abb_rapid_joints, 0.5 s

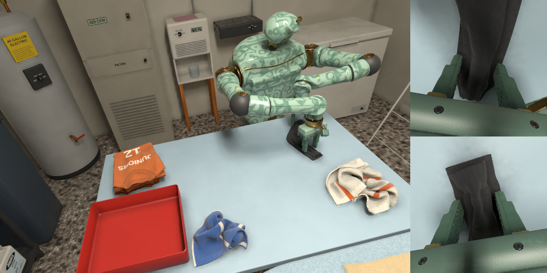R joints 113 19 -101 96 -114 96 45, 524 -47 833, 1 1 -100, 4 -100 -1, 44. L joints 113 15 -99 126 121 -97 87, 358 20 831, 0 0 -100, -80 -60 0, 43. Torso joints 177. Base. Camera 1196 -694 1584, -77 22 -60, 35 93 -12
T_ROB_R: MoveAbsJ [113.5,19.2,-100.9,96.3,-114.0,96.4,44.6], vmax, fine, tool0;
T_ROB_R: g_MoveTo 43.6;
T_ROB_L: MoveAbsJ [113.5,15.3,-98.7,126.3,120.6,-96.8,86.5], vmax, fine, tool0;
T_ROB_L: g_MoveTo 43.4;
Set_torso [177.3];
Set_base [0.0,0.0,0.0];

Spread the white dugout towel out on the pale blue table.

T_ROB_R: MoveAbsJ [119.1,19.3,-98.7,95.7,-110.2,101.3,41.4], vmax, fine, tool0;
T_ROB_R: g_MoveTo 46.5;
T_ROB_L: MoveAbsJ [120.2,15.7,-93.8,125.7,131.3,-99.8,86.2], vmax, fine, tool0;
T_ROB_L: g_MoveTo 46.4;
Set_base [0.0,0.1,0.0];
